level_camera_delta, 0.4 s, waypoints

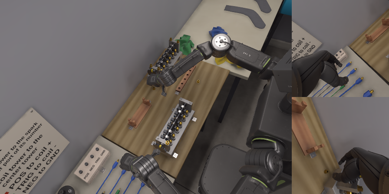R -51 987 731, 11 93 36, -95 0 30, 16, tips 13 19 105, 13 59 105, 5 37 62, -8 34 55, -18 33 49. L -148 898 256, 0 100 1, 84 1 -54, 20, tips 13 -17 104, 13 -62 105, 6 -36 62, -9 -34 56, -18 -33 50. Base. Camera 1108, -8 83 55, 99 10 0

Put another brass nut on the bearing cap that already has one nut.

R490575559515507495500t500500500i500501500m499500499r500500500l500500500 L500500500500500500501t500501500i500500500m500499500r500500500l500500500 B500500500
